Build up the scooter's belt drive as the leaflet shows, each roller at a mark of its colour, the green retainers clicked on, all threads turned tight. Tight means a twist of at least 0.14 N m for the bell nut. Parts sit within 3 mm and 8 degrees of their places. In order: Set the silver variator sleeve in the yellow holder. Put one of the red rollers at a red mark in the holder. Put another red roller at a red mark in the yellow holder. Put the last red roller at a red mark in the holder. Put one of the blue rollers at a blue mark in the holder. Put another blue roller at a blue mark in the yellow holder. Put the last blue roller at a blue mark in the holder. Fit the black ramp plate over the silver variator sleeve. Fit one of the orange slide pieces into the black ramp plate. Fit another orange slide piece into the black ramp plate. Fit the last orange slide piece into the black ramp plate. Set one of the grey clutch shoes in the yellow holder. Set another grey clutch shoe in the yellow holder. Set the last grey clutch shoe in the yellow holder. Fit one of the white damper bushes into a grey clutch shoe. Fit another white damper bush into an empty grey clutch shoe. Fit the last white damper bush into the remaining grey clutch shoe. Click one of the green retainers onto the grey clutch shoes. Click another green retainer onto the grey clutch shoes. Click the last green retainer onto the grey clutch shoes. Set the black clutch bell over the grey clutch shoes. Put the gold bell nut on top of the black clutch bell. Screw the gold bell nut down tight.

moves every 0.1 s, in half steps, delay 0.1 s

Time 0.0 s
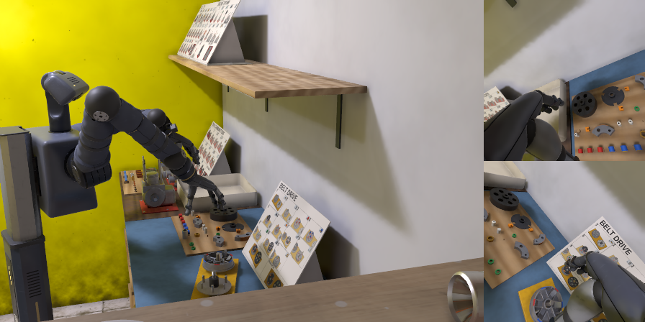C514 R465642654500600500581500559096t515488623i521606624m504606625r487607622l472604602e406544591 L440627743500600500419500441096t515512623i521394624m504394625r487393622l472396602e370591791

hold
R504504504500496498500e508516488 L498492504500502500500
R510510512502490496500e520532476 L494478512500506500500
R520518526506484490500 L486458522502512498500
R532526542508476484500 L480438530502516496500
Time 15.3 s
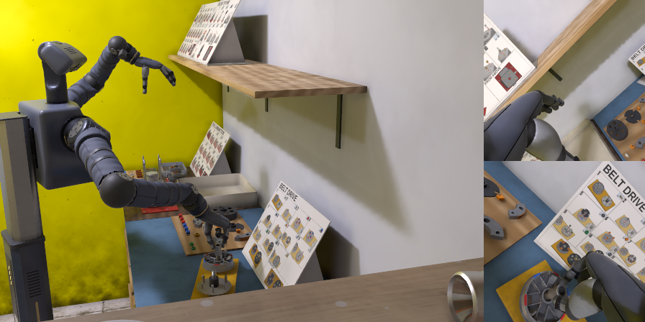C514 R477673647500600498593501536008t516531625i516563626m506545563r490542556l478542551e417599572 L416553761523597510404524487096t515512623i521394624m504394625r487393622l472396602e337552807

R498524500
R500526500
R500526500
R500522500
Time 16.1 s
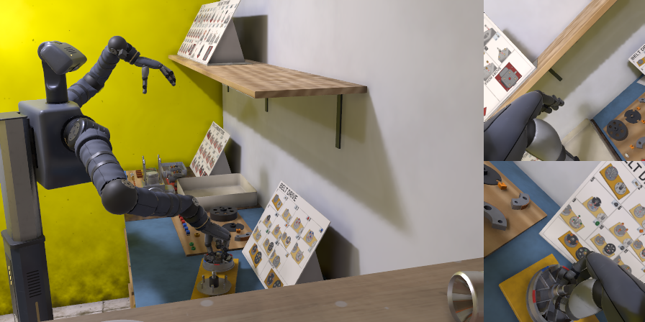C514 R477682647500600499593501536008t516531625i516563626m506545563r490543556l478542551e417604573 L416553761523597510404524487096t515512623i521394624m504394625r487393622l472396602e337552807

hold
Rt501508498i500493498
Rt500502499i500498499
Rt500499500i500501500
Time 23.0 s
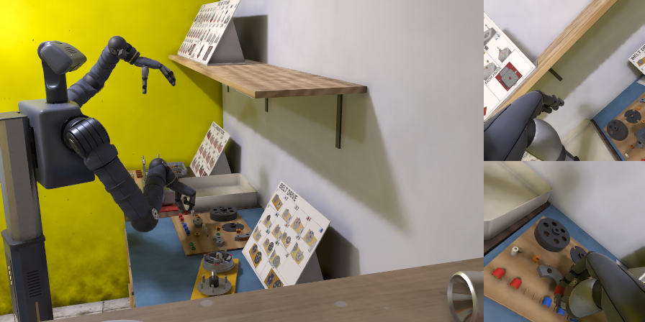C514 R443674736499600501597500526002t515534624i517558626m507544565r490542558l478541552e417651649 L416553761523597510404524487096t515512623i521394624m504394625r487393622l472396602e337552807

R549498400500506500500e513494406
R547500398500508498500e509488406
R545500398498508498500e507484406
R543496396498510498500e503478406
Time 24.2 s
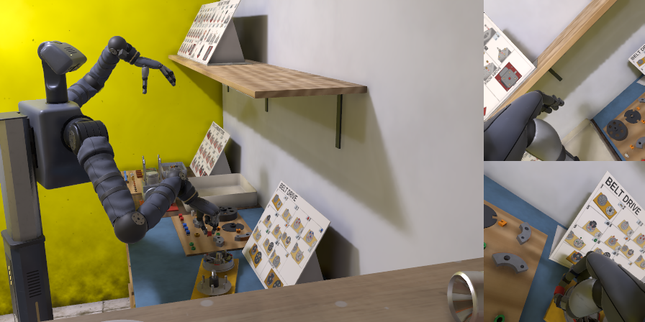C514 R470669667503600499600497503002t515534624i517558626m507544565r490542558l478542552e416629588 L416553761523597510404524487096t515512623i521394624m504394625r487393622l472396602e337552807

R527498396500514500500
R521510406500512502500
R517524422502510502500
R512536452502506502500e476488482
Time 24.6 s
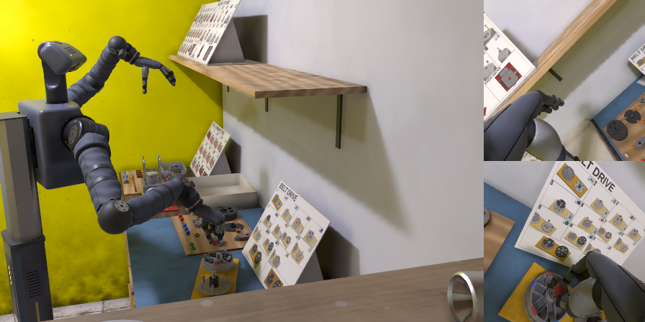C514 R476670645502600500600498493002t516534625i517558626m507544565r490542558l478542552e408618576 L416553760523597510404524487096t515512623i521394624m504394625r487393622l472396602e337552807

R504540478
R502528492
R500516498
R500508500
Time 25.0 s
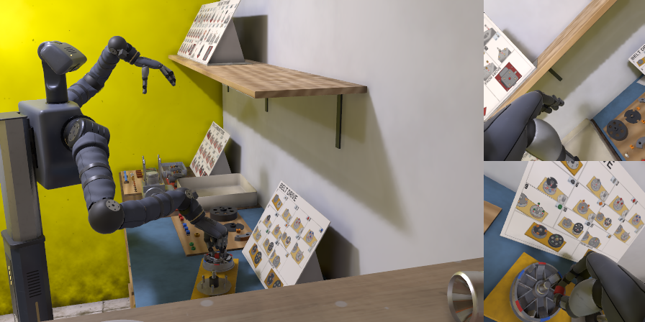C514 R477677640501600500600499491002t516534625i517558626m507544565r490542558l478542552e406618575 L416553761523597510404524487096t515512623i521394624m504394625r487393622l472396602e337552807

R498506500
hold
R500502500
hold
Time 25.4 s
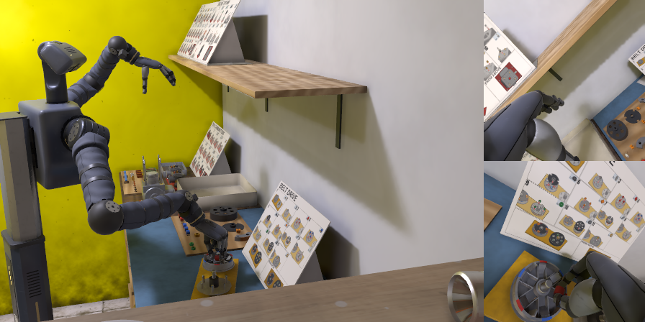C514 R477678640501600500600499491002t516534625i517558626m507544565r490542558l478542552e406619575 L416553761523597510404524487096t515512623i521394624m504394625r487393622l472396602e337552807

hold
R500502502
R500504502500498502500
R500506500
R500508500
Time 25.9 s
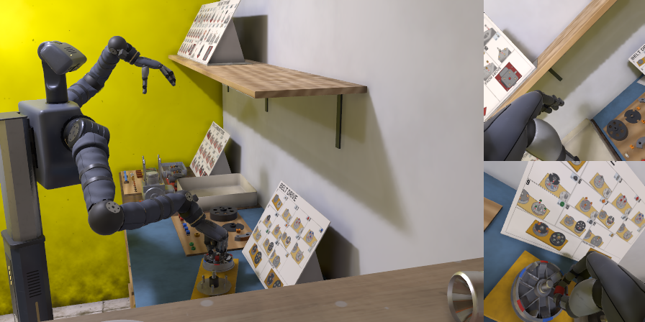C514 R477679640500600500600500492002t516534625i517558626m507544565r490542558l478542552e406619576 L416553761523597510404524487096t515512623i521394624m504394625r487393622l472396602e337552807

R500510500
R500512500
R500514500
R500514500
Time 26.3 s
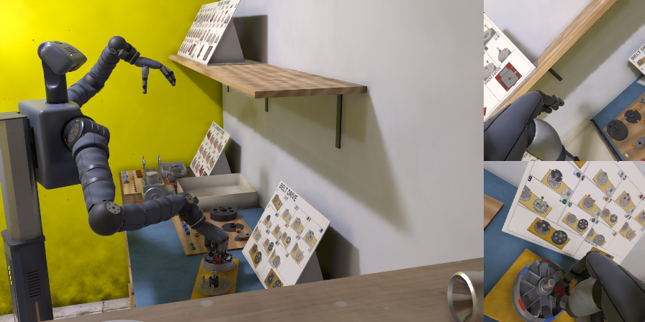C514 R477681640500600500600500492002t516534625i517558626m507544565r490542558l478542552e406621576 L416553761523597510404524487096t515512623i521394624m504394625r487393622l472396602e337552807

R500510500
hold
hold
hold
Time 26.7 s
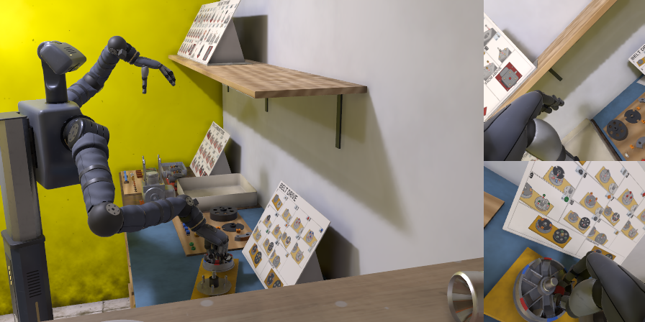C514 R477682641500600500600500492002t515534625i517558626m507544565r490542558l478542552e406621576 L415553761523597510404525487096t515512623i521394624m504394625r487393622l472396602e337552807

Rt501505499i500495499
Rt501500500i500501500
Rt500498500i500501500
Rt500497500i500502500
Rt500495500i500503499
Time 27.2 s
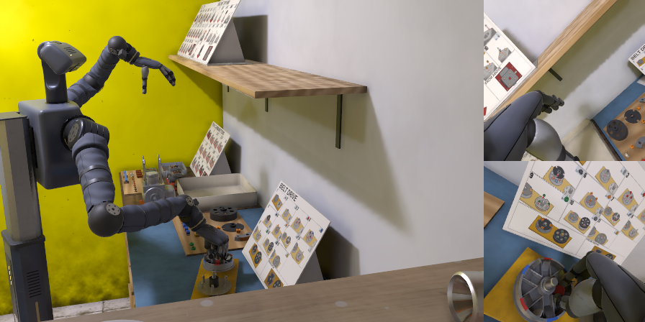C514 R477682641500600500600500492004t515533625i516560626m507544565r490542558l478542552e406621576 L415553761523597510404524487096t515512623i521394624m504394625r487393622l472396602e337552807

Rt500493500i499506499m500500502r500500502l500500501
Ri499506499m500501504r500499504l500499504
Rt499493501i498506500m500500504
R500492500t499491500i498507500m500500504r500500504l501498505
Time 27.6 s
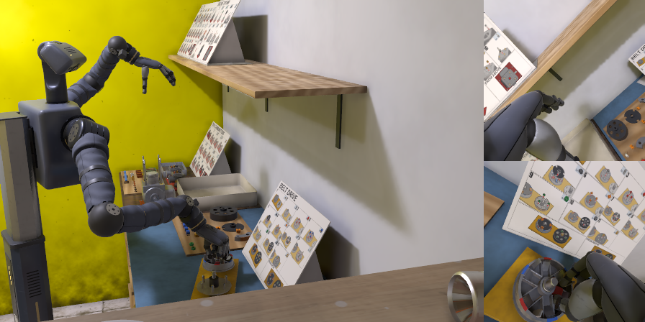C514 R477683640500600500600500492010t515530624i516564625m507545567r490541560l478541554e406621577 L415553761523597510404524487096t515512623i521394624m504394625r487393622l472396602e337552807

R500472500t499492500i499506500r500501503
R498448512502498500500t500498500i500501500m500500502r500500502l501499503
R494432534504496498500t500502500i500498500m500500502r500500502e522480498
R489442564506492496500t501503500e530498512
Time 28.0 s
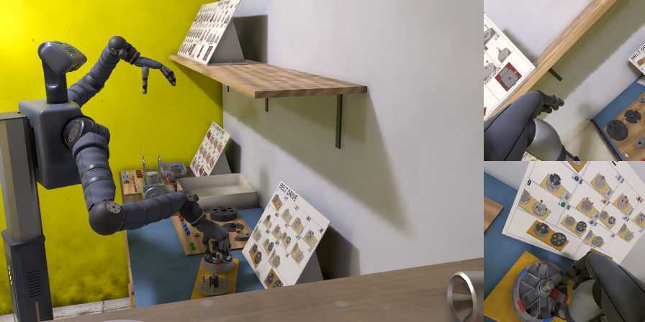C514 R477675643500600501600500493019t515523624i515570625m507544571r490541564l479539559e408618576 L416553760523597510404524487096t515512623i521394624m504394625r487393622l472396602e337552807

R481466590508490496500t500503500m499500502r500499501e534526532
R471488604508488498500r500499501
R467496608506488500500m500500502
R463500608504488500500
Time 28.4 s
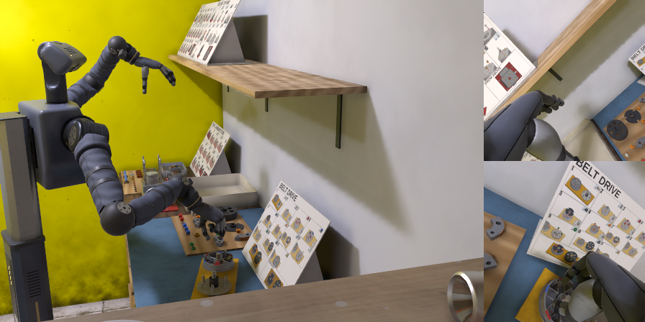C514 R472668662503600507600497501015t515526624i515568625m506544573r490540566l479539559e415627586 L416553761523597510404524487096t515512623i521394624m504394625r487393622l472396602e337552807

R461502608502486500500
R459504608502486500500m500500501
R459504606502486500500
R459504606500486502500
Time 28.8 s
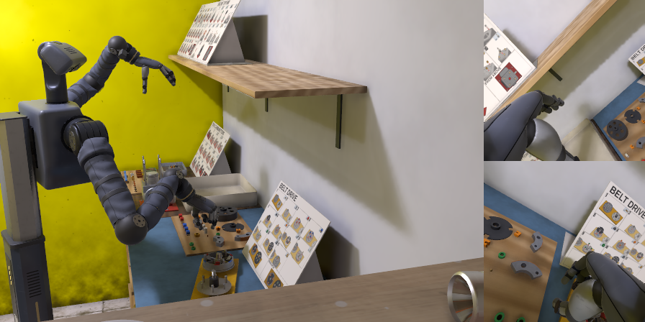C514 R463669686502600508599497511014t515526624i515568625m507544574r490540566l479539559e418641605 L416552761523597510404524487096t515512623i521394624m504394625r487393622l472396602e337552807

R459504604500488502500e511538596
R457504604500488500500e509530596
R457504604500488500500e503526596
R455506604500488502500e499522598
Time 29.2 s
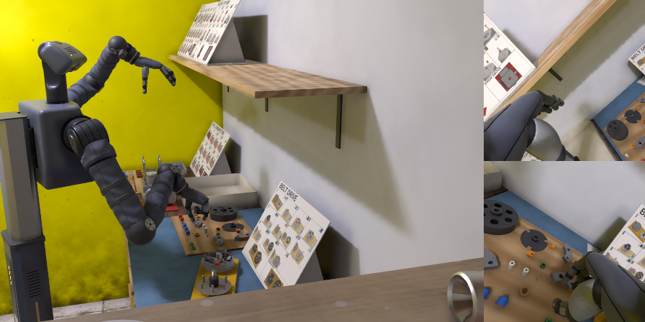C514 R453670710501600508598498520014t515526624i515568625m507544574r490540566l479539559e420649627 L416553761523597510404524487096t515512623i521394624m504394625r487393622l472396602e337552807

R455508604498488502500e495514598
R457508604498488500500e491508598
R457510604498490500500e489504596
R457514602496492500500
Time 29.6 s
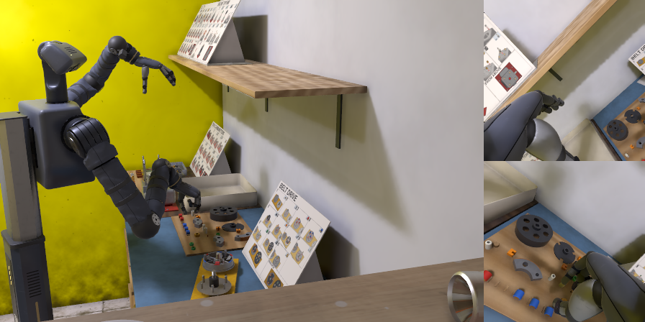C514 R444671733499600506596499529014t515526624i515568625m507544574r490540566l479539559e418651648 L416553761523597510404524487096t515512623i521394624m504394625r487393622l472396602e337552807

R459518596496494500500
R465522582496496500500
R471528562496500498500
R480532540496502498500
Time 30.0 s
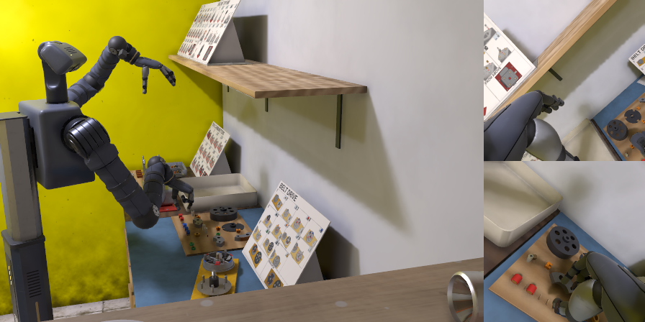C514 R435676752499600502595500533014t515526624i515568625m507544574r490540566l479539559e413650666 L416553761523597510404524487096t515512623i521394624m504394625r487393622l472396602e337552807

R492528520498504500500
R498520506498502500500
hold
hold
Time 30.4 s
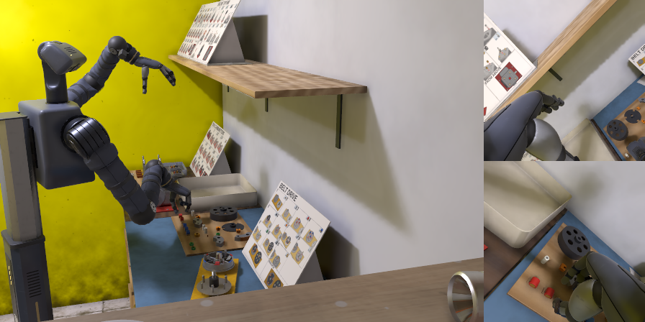C514 R433681756500600499595500531014t515526624i515568625m507544574r490540566l479539559e411650669 L416553761523597510404524487096t515512623i521394624m504394625r487393622l472396602e337552807

hold
R498518506502504500500
R498534510502508500500e492500508
R498534508
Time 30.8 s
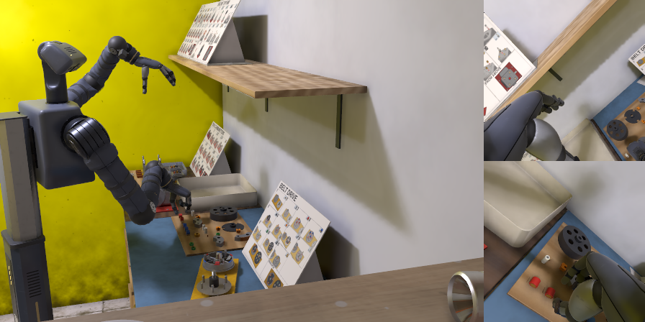C514 R433684757500600500596500529014t515526624i515568625m507544574r490540566l479539559e410650670 L416553761523597510404524487096t515512623i521394624m504394625r487393622l472396602e337552807

R498526504500502500500
R498516500
hold
hold
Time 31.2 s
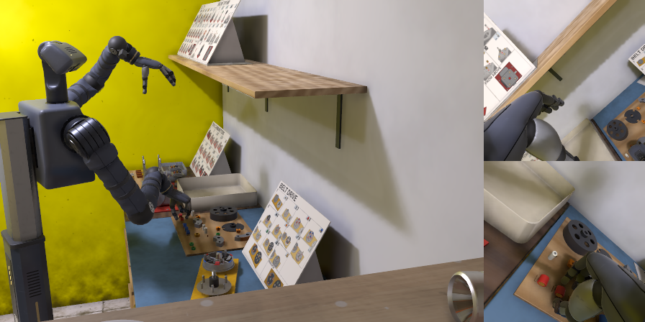C514 R433689758500600500596500527014t515526624i515568625m507544574r490540566l479539559e409650670 L416553761523597510404524487096t515512623i521394624m504394625r487393622l472396602e337552807

Rt500504500i500497500
hold
Rt500504500i500496500
Rt500504500i500496500
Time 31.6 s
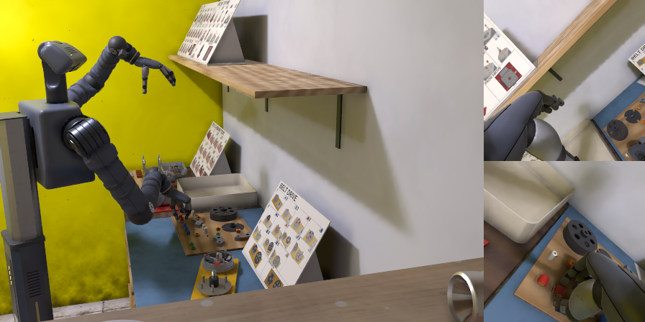C514 R433689758500600500596500527009t515530624i515565625m507544574r490540566l479539559e409650670 L416553761523597510404524487096t515512623i521394624m504394625r487393622l472396602e337552807

Rt500504500i500496500
Rt500504500i500496500
Rt500504500i500496500
Rt500504500i500496500
